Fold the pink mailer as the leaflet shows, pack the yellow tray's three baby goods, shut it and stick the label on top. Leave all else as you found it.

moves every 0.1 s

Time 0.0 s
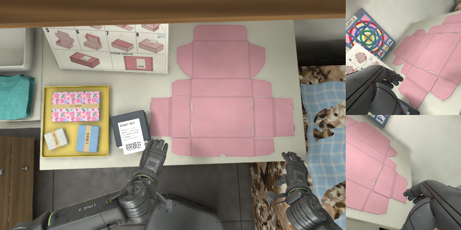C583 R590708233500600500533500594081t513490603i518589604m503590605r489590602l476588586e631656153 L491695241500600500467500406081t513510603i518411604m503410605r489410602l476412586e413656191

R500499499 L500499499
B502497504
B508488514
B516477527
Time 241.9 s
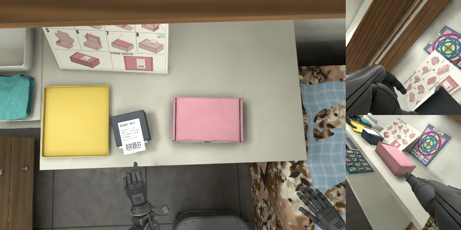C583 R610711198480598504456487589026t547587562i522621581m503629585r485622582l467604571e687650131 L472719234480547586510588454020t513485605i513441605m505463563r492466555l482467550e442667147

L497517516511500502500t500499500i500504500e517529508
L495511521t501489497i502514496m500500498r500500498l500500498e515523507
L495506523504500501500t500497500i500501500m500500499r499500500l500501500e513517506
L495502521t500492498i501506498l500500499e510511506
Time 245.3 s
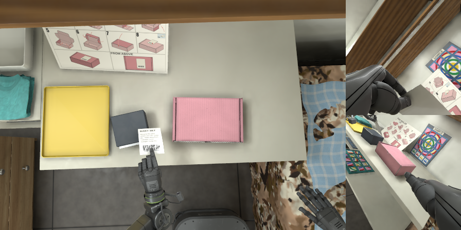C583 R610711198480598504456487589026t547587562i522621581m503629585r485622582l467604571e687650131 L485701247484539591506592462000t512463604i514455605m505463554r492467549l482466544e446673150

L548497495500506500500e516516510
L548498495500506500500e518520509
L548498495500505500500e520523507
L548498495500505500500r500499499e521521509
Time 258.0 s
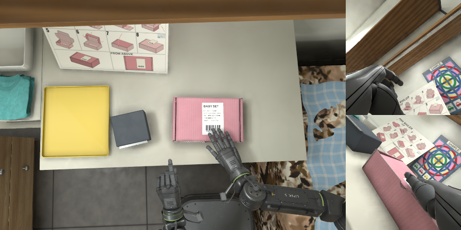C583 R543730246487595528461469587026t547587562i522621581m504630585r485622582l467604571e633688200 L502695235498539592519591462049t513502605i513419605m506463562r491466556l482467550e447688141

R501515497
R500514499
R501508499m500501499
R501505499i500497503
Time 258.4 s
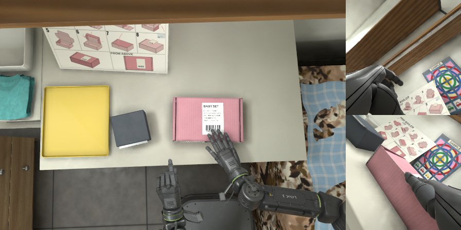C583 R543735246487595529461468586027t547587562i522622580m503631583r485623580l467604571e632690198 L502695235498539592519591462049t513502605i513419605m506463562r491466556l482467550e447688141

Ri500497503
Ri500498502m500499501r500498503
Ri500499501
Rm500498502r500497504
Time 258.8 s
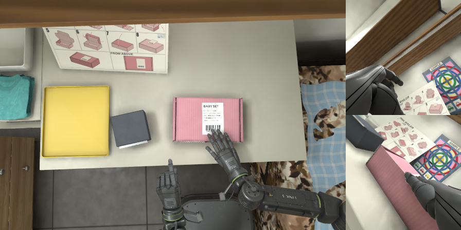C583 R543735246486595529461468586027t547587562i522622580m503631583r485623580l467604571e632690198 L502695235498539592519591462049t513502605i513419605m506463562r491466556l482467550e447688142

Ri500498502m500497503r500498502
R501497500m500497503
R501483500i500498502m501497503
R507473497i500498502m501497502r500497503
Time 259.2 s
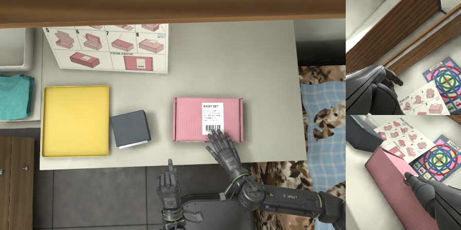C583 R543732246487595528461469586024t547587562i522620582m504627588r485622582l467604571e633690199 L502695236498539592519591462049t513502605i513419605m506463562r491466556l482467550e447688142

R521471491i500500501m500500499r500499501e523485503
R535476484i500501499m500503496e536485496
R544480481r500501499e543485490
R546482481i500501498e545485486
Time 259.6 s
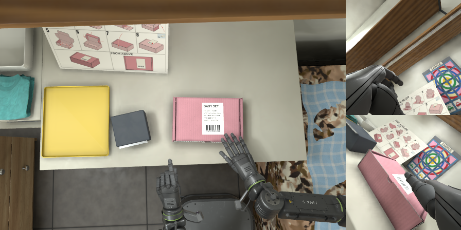C583 R553724242487595528461469587023t547587562i522619583m504627589r485621582l467604571e644685198 L502695236498539592519591462049t513502605i513419605m506463562r491466556l482467550e447688141

R547483481i500502498e545485482
R546483481e544483480
R546483480m500503496e544481477 L500499499
R540485483i500501498e537481478
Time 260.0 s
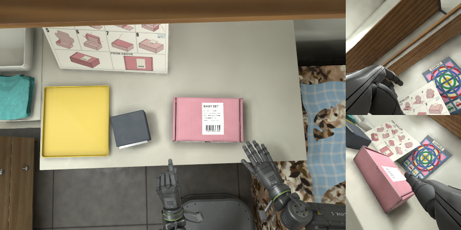C583 R571717235487595528461469587024t547587562i522621581m504627588r485621582l467604571e660679191 L502695236498539592519591462049t513502605i513419605m506463562r491466556l482467550e447688141

R526490489
hold
Ri500501499
hold
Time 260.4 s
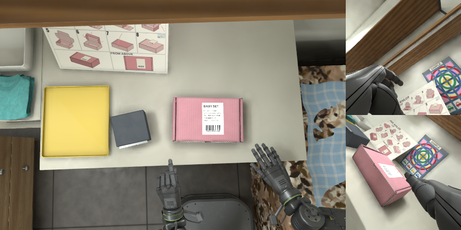C583 R576716233487595528461469587024t547587562i522620582m504627588r485621582l467604571e666675187 L502695236498539592519591462049t513502605i513419605m506463562r491466556l482467550e447688141

R500499499
Ri500502498
hold
hold
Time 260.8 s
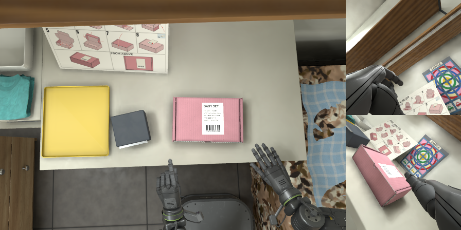C583 R576716233487595528461470587025t547587562i522621581m504627588r485621582l467604571e666675187 L502695235498539592519591462049t513502605i513419605m506463562r491466556l482467550e447688141

hold
hold
hold
hold
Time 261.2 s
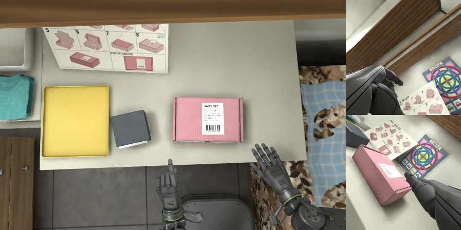C583 R576716233487595528461470587025t547587562i522621581m504627588r485621582l467604571e666675187 L502695235498539592519591462049t513502605i513419605m506463562r491466556l482467550e447688141

done
